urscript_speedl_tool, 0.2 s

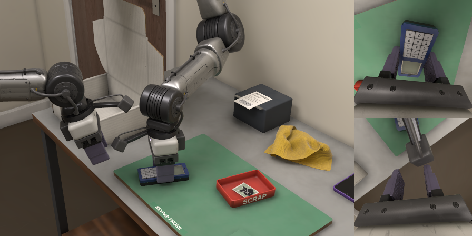R -171 577 855, 29 95 6, 20 0 -98, 40. L -31 649 884, 0 100 0, -20 0 98, 48. Base. Camera 680, 0 50 87, 100 0 0

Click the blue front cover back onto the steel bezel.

speedl(in_tool([0.000, 0.000, 0.000, 0.00, 0.00, 0.00]), a=5) # right
rq_move(146) # right
speedl(in_tool([0.000, 0.000, 0.000, 0.00, 0.00, 0.00]), a=5) # left
rq_move(96) # left
set_base([0.000, 0.000, 0.00])
